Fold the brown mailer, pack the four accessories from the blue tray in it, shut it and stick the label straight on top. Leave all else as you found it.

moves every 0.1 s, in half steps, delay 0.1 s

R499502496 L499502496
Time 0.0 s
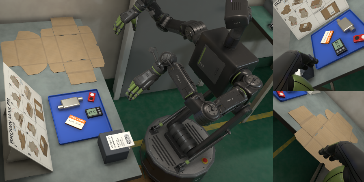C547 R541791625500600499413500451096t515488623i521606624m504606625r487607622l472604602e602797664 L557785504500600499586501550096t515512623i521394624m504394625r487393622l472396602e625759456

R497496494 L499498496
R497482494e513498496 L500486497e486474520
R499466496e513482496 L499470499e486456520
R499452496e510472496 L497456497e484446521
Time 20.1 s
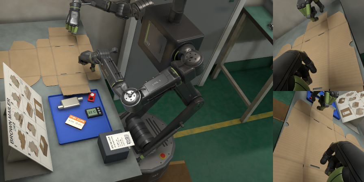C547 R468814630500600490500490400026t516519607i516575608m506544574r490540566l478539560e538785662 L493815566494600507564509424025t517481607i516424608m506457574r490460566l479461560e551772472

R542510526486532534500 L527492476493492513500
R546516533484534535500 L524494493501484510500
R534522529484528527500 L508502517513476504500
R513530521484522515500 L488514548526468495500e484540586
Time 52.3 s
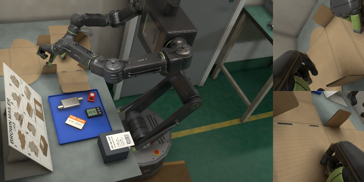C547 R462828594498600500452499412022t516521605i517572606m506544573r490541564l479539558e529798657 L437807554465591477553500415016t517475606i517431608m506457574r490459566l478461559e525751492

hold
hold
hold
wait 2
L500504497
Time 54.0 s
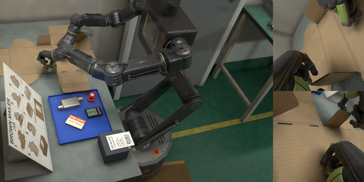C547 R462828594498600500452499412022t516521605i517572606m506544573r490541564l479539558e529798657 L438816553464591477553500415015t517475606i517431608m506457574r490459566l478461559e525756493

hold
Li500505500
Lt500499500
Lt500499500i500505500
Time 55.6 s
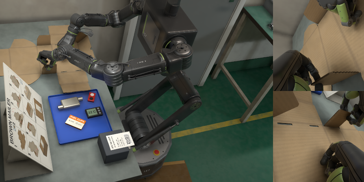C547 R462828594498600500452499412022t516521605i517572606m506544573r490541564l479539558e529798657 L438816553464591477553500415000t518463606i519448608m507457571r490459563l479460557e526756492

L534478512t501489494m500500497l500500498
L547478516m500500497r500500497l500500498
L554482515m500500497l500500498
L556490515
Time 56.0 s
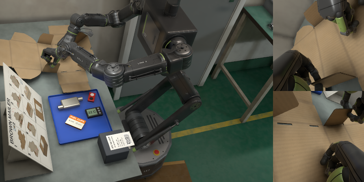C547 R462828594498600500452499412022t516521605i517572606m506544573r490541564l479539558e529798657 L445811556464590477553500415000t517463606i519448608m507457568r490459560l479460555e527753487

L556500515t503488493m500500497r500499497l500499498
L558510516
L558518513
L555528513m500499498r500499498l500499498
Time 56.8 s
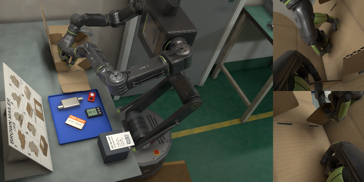C547 R462828594498600500452499412022t516521605i517572606m506544573r490541564l479539558e529798657 L465815563463590478553501415000t517463606i519448607m507456563r490458556l478458551e531759482

L503520500
L500516497
L499514496
hold
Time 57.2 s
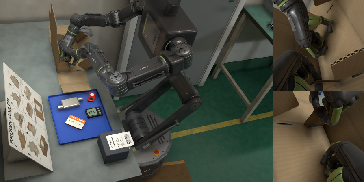C547 R462828594498600500452499412022t516521605i517572606m506544573r490541564l479539558e529798656 L466817564463590478553501415000t518463606i519448607m507456563r490458556l478458551e531760482

hold
R504494504 Li502511494m500499500r499499500
R503456514499500496500
R498424521496502496500t500498501m500500501r500499501l500500501
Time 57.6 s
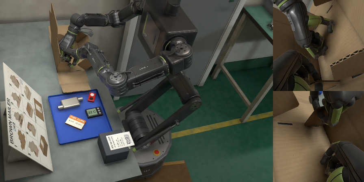C547 R462826595500600500452500412024t516520606i516575607m506544573r490541564l479539558e528797658 L465817564464590478553501415000t518463606i520448606m507455563r490458556l478458551e531760482

R503414525492506491500t500499500
R505420531485512481500r500500501
R508430540479520473500
R508438545475524466500
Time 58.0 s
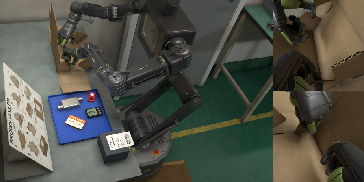C547 R463811601506600494448498415026t516519607i516575608m506544574r490540565l479539559e525792663 L465817564464590478553501415000t518463606i520449606m507455563r490457556l478458551e531760482

R509446544475524463500
R508458534479520470500
R505472523486514480500
R503488509494506489500
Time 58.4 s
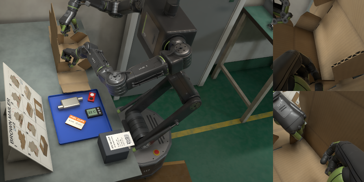C547 R465798610528592472433498426026t516519606i516575608m506544574r490540566l479539559e527788668 L465817564464590478553500415000t518463606i520449606m507455563r490457556l478458551e531760482

R503498500
hold
hold
hold
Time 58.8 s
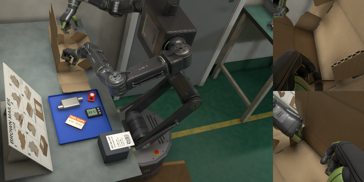C547 R466797611531591470432499427026t516519606i516575608m506544574r490540566l479539559e527788669 L465817564464590478553501415000t518463606i520449606m507455563r490457556l478458551e531760482

Rt500498504i499503506
Rt502490513i498513514
Rt501480517i499523516
Rt499474512i500525509
Rt500479504
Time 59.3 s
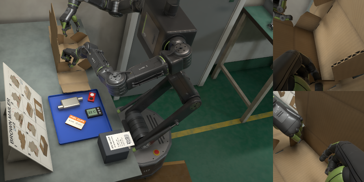C547 R466797611530591471432499427057t517500624i514599624m506544574r490540566l479539559e527788669 L465817564464590478553501415000t518463606i520449606m507455563r490457556l478458551e531760482

Rt499489500
Rt499496500i501502500
Rt498498500i500501500
Li501510495
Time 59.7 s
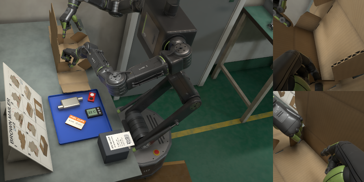C547 R466797611530591470432499427072t516488623i515606624m506544574r490540566l479539559e527788669 L465817564464590478553501415000t518463606i520449606m507455563r490457556l478458551e531760482

Re508504500
Re506514489
Re503524477
Re503526472
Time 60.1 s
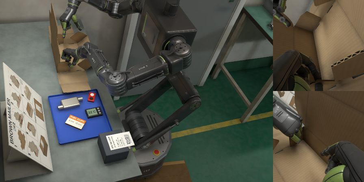C547 R466797611530591470431499427072t515488623i515606624m506544574r490540566l479539559e526791665 L465817564464590478553500415000t518463605i520449607m507455563r490457556l478458551e531760482

hold
hold
R501502496
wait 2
R503498509480514488500t500510502i500495502
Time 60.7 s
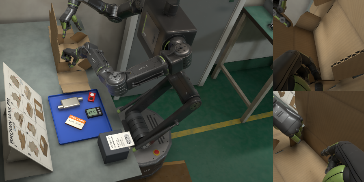C547 R466797611530591470431499427072t515488623i515606624m506544574r490540566l479539559e526793662 L465817564464590478553500415000t518463605i520449607m507455563r490457556l478458551e531760482

R505496520459526476500t500516502i500489502
R508500526451530470500i500489501
R510500524451530470500i500488500e540532483
R511500523452528468500i500489500
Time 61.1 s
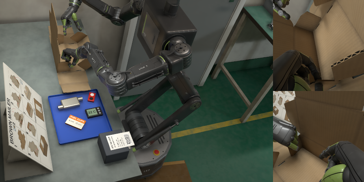C547 R467795615537572441419493442051t515503627i515594625m506544574r490540566l479539559e535800659 L465817564464590478553500415000t518463605i520449607m507455563r490457556l478458551e531760482

R510500521452528468500t500501498i500495500
R510500521452530468500t500506499i500495500
R514504520454528470500t500503500i500497500
R528526514465520478500t500504500
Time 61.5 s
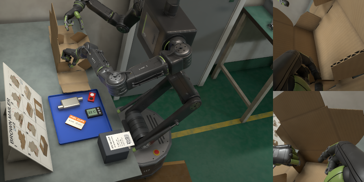C547 R468793619533536413407496463042t515507624i515586625m506544574r490540566l479539559e546807653 L465817564464590478553501415000t518463605i520449607m507455563r490457556l478458551e531760482

R535548507479512487500t500503500i500496500
R521554499t500510499i501490499m500500498r500500498l500500498
R496546490t500502500i500496500m500499500r499500500l500499500
R472530486501500499500t500499500i500503500m500500501r500500501
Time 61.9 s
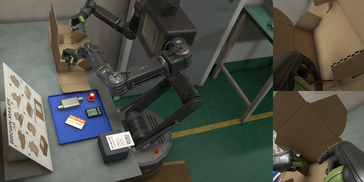C547 R473800621528521406404499471036t515512624i515580625m506544574r490541565l479539559e554810648 L465817564464590478553500415000t518463605i520449607m507455563r490457556l478458551e531760482

R458516483m500500501
R452508483
R452512480t498499500
R455518483
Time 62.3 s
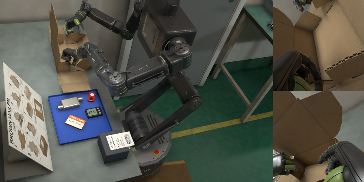C547 R464804618528520406404500471039t519509625i515583625m506544574r490540566l478538559e545809647 L465817564464590478553500415000t518463605i520449607m507455563r490457556l478458551e531760482

R462522484t494501500
R477524488t491502500
R493526493t489501499
R503524494
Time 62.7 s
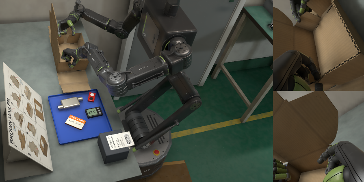C547 R457806616528520406404500471037t523511625i515583625m506544574r490540566l478538559e540808646 L465817564464590478553501415000t518463605i520449607m507455563r490457556l478458551e531760482

R507524496t486497499
Rt485495499
Rt483493500 Lt503488493i501510496
Rt482492499i499501500
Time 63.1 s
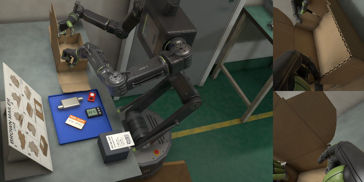C547 R456808616528521406404500471033t526515624i516583625m506544574r490540566l478538559e539808646 L466817564464590478553501415000t518463605i520449607m507455563r490457556l478458551e531760482

Rt480491499
Rt478491499
Rt477490498i498501500
Rt475491498
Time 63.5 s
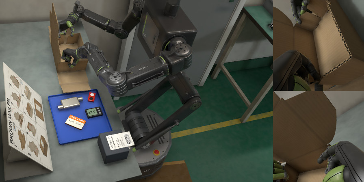C547 R456808616528521406404500472035t526513624i516583625m506544574r490540566l478538559e539808646 L465817564464590478553501415000t518462605i519448608m507455563r490457556l478458551e531760482

Rt474491497
Rt473492497 Lt502489494i502511493
R509522497t471492497 Le491524542
Rt476494498 Le501550544
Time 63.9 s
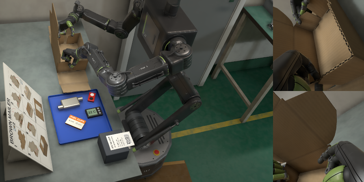C547 R456807616528521406404501472038t524511625i515584626m506544574r490540566l478538559e539808646 L465817564464590478553500415000t518462605i519448608m507455563r490457556l478458551e531760482

Rt487501500i500495500r500500499l501501500 Le507566550
Rt491508499i501490499m500500497r500500497l501501498 L500510494e508566554
Rt491511499i501488499 Le509562558
Rt491504499i500494499m500500497r500500497l501500497 Le511558562
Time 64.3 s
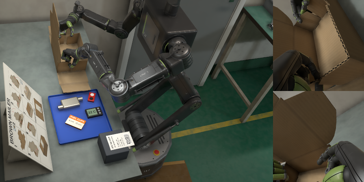C547 R456808616528521406404500472025t525520624i516576625m506544572r490541564l479539558e540808646 L465817564464590478553500415000t519462605i520448608m507455563r490457556l478458551e537776485

Rt490497500i499500500m500500497r500500497 Le509552564
Rt491493500i499504500m500500497l500500498 Le499532557
Rt491492501i499504501m500500497r500500497l500501498 Li501512493
Rt491492500i499504500r499501499
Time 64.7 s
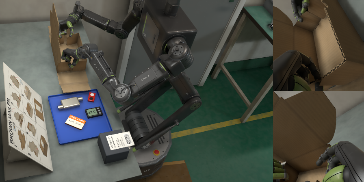C547 R456808616528521406404499471025t525521624i517577625m506544569r491540561l479540555e540808645 L465817564464590478553500415000t519462605i520448608m507455563r490457556l478458551e541783489

Rt490492500i499504500m500500501r499501500l500500501
Rr500500502
Rm500500503r500500502l500499502 L503500497500500500500
Rt489494501r500500502
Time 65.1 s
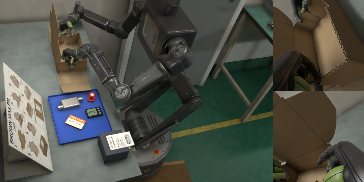C547 R456808616528521406404499471029t526518624i517580625m506544570r490541562l479540556e540808645 L465817564463590477553500415000t519462605i520448609m507455563r490457556l478458551e541783489

Rl500500501
L501504499
Rt489495500 Lt501491496i501510493
Ri498502500m500500501r500500501 Lt500497499i500504498
Rl501500501 Lt500501500i500499500
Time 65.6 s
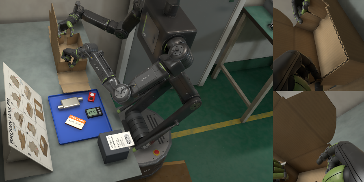C547 R456808616528521406404499472030t526517625i517580625m506544571r490541563l478539557e540808645 L465817564463590478553500415000t519462605i520448609m507455563r490457556l478458551e541783489

Lt500503500i500497500
Rm500500501 Lt500505501i500495500
Lt499515501i498481499m500501505r500501502l500501501
Lt499510500i498485499m500502507r500502506l501502505
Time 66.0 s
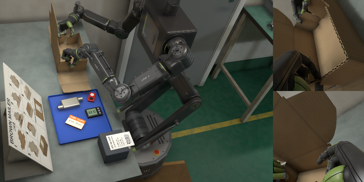C547 R456808616528521406404499472031t526517624i517581626m506544572r490541564l479539558e540808645 L466817564464590477553500415000t518465605i520445609m507455563r490457556l478458551e541783489

Rm500500501r500500501 Lt499506500i498490499m500502507r500501505l500502504
Rt489494500 Lm500500506r500501503l501502506
Rl500500501 Lm500500504r500502503
L501498496m500499503r500502503l501500504
